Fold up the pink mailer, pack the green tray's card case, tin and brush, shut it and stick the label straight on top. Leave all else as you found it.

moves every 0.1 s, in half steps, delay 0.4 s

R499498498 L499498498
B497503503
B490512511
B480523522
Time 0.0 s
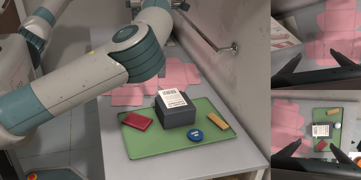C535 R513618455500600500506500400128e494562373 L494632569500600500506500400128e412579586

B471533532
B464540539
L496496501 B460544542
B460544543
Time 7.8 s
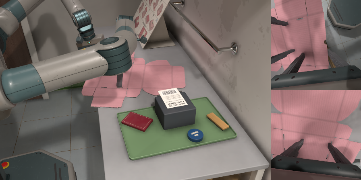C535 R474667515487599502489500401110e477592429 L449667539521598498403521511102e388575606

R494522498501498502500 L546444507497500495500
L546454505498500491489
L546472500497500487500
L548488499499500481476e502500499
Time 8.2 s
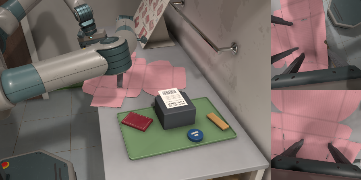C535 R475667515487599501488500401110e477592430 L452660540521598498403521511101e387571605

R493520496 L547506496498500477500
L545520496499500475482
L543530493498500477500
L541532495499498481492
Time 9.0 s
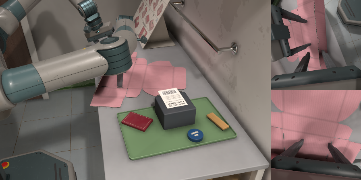C535 R475667515487599502488500401110e477592430 L466655540536593496407536511053e388571605

L439472533502500515500
L420480548503500518500e439490526
L419500567503500519500e431502532
L427516583503500519500
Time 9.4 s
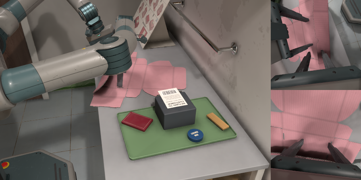C535 R475667515488599502488500401110e477592430 L468657540539592496409539510046e389573605

L455522602
L480520607
L496512580
L500506544
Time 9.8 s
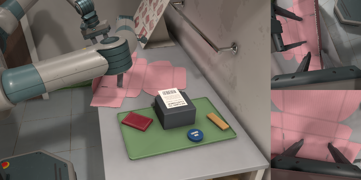C535 R475667515487599502488500401110e477592430 L457654547530595496405530511045e379572609

hold
hold
L500498500
hold
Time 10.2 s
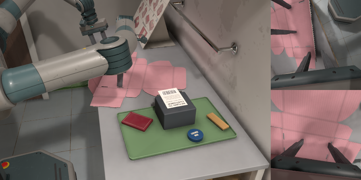C535 R475667515487599501488500401110e477592429 L452657563525597496404525511045e368578615

L527498501502502501500
L572498504500506500500e556486478
R492520498501500504500 L607498497499508496500
R494520498502504507500 L614496480499506487500
R494520498502506507500 L596496454499502481500
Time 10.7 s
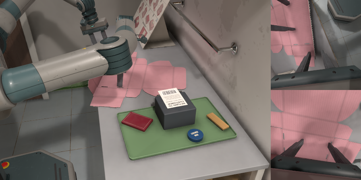C535 R475667515487599502488500401110e477592429 L452658565524597497404525511045e367578615

L566500427499500483500
L532508409497500487494e556494472
L497516399e547490474
L470518406499500496484
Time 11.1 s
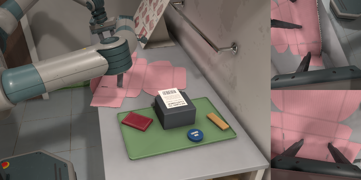C535 R475667515487599502488500401110e477592430 L466657565526597496404526514045e377576611

L449518417
R493506494501504502500 L437514437499500504481
R494478486500504500500 L435510457501500511500
R491452474 L460508478
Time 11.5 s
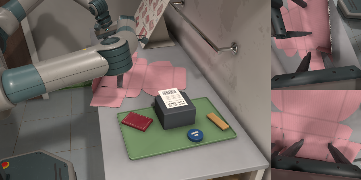C535 R475667515486599502487500401110e477592429 L473658552533594495407533514045e386575607

R486428463 L503502490500500500500
R479420455 L546496500498500491500e514504494
R471424448 L573492508
R463432448501500498500 L574494510496486499500
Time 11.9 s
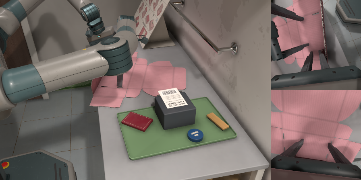C535 R475667515486599502486500401110e477592429 L465660541532595495406532514025e389574605

R452440449503500497500e498454448 L552494508491462510500
R440450456505500495494e496456453 L528496504485440517500
R431462466506502493500 L513494499483428522500
R424476475508500494483 L509494498483424524494
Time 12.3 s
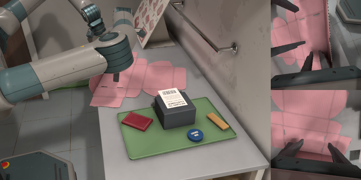C535 R472655508486599502485500401110e477585421 L468661540533594495407533514025e391574604

R422484480508500492500 L509496498483424524500e537494471
R422488482508500492480 L509498498483422524497e535496472
R419486484509502490500 L508496500483422524500e529498477
R419486484509502490481 L506496500482422526496e529504479
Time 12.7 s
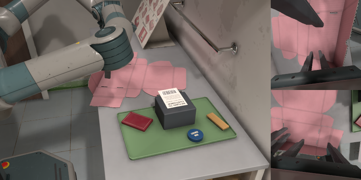C535 R463646501489599505485503401104e477577413 L475660542526596497404526486025e397573600

R419488484509500490500 L508496500480424526500
R421496484508500492480 L509498498480424526497
R424508483508500492500 L509500498483424524500e523512486
R437528487508500494481 L507508498483424524500e520514489
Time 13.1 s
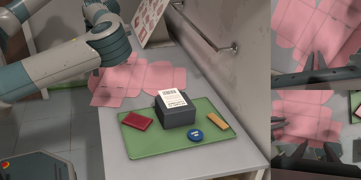C535 R450644498495599510485509402069e476572410 L477660542514599495418509444016e402572595

R458554493 L507516498483428522500e517516492
R478576498502500499489 L506534500487444517492e516526496
R492588500 L504554499493466510500e517534499
R496574499 L500558500e515534500
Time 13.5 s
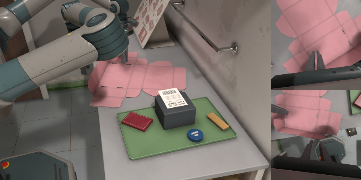C535 R439643496500599514485514402030e474567410 L478659542504599489445493417008e406573593

R499546498 L499538498e511524499
Le507512498
hold
hold
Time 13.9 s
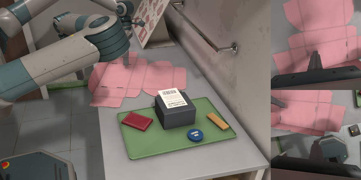C535 R432654495503598517485517403000e475572413 L480664542497598480484480403000e408576592

hold
R536498483
R570498466500502500500
R598498461e511516410
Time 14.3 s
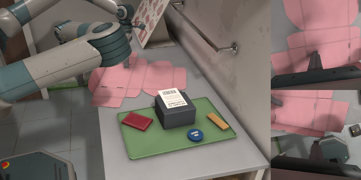C535 R432660495503598517485517403000e476576414 L480667542497598480486480403000e409577592

R606500471e508514421
R604500500
R599500532
R580506562
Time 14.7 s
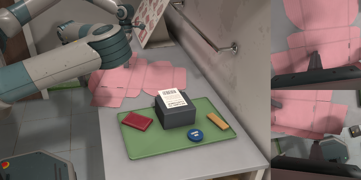C535 R437660493503598517485517403000e477577410 L480667542497598480486480403000e409577592

R555512584
R521516595
R493516598
R468512584
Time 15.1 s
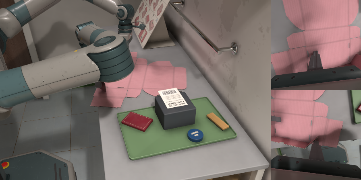C535 R454660492502598517485517403000e478580401 L480667542497598480486480403000e409578592

R457506563e489498570 L498512499
R481500515e497498518 L499482504
R513496468e506498464 L502452515
R534490424e511494418 L508444546504502499500
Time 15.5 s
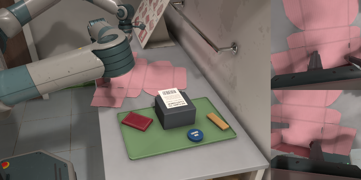C535 R460662506502599516485517403000e478583413 L480667542497598480486480403000e409577592

R532482399 L514452577507502498500
R526480385498500501500 L517474602509502498500
R521484379496500501500 L516488613509502498500e490510514
R519492387493500502500 L511498601511502499500e491506510
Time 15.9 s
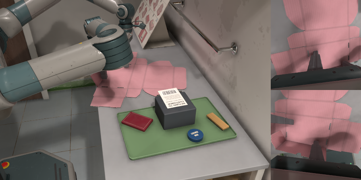C535 R456663512503599517484517403000e477583420 L480665543497598480486479403000e408577592

R514498400491500502510 L503504580513502497514
R509504424489500501500 L494506557513500497500
R502508447489500501524 L488508542511500497528
R502510463489500501500 L487510532509500498500
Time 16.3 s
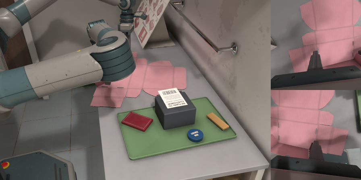C535 R462660495503599517484517403000e478581402 L483659558497599483485483403000e405576595

R500512471489500501540 L487510525509500498540
R501512473489500501540 L485510523509500498540
R501512475491500502540 L486510521509500498536
R499508483493500502531
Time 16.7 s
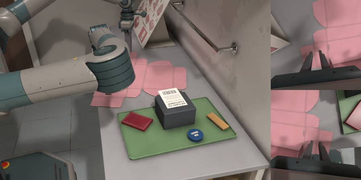C535 R464660481502599513484513402024e478581390 L483660568498599489484489402028e403576597

L494502507
hold
R499500498
hold
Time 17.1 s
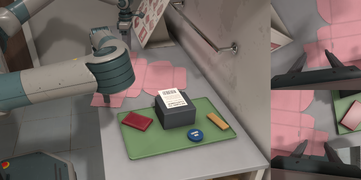C535 R464663476501600506484506401082e478581390 L481662574499600494484494401097e400576599

hold
hold
hold
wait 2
R499498498
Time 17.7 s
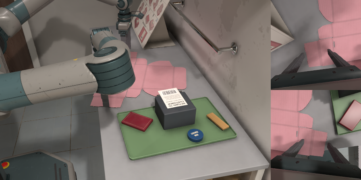C535 R464663475500600504484504401105e478581390 L480663575499600495484495401105e400576599

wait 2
R498514499 L495516496
R499530502 L493532494500498500500e509512498
R500532506500498500500 L493532490
R503518513 L496518486
R504504524 L496504484
R505502535 L496500486
R505494533
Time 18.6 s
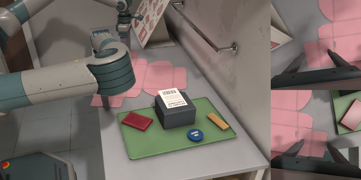C535 R464665475500600504484504401105e478582390 L480665574499600495484495401105e400577599

R505484528
R504474524507500498500e497488510
R502462523509500498500e495480503
R503452526513500497505
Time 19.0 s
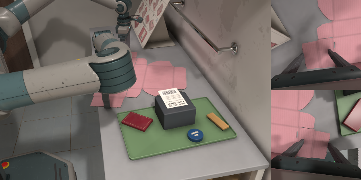C535 R465667478500600502485502401108e479584394 L479667573500600497485497401109e401577599

R502448530518500497490 L497498481496502501505
R503450532520500495500
R504458537522500496479
R505472543524500496500
